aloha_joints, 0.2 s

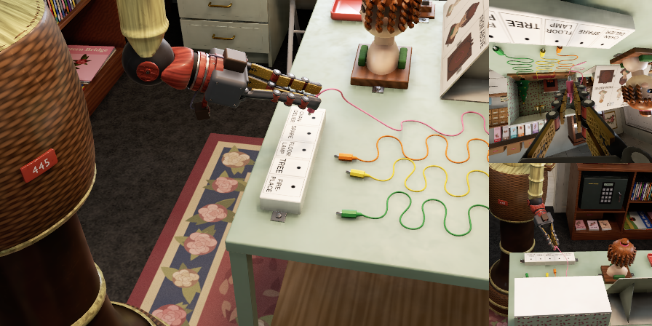R joints -46 19 82 83 1 -70 5, 404 397 134, 65 65 -39, -68 73 7, 12. Torso joints 411. Camera 905 -325 723, -52 57 -64, 77 63 -7
[-0.799, 0.324, 1.435, 1.448, 0.010, -1.228, 0.091, 0.09, 0.411]

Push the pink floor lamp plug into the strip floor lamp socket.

[-0.789, 0.442, 1.457, 1.392, 0.025, -1.451, 0.049, 0.00, 0.408]
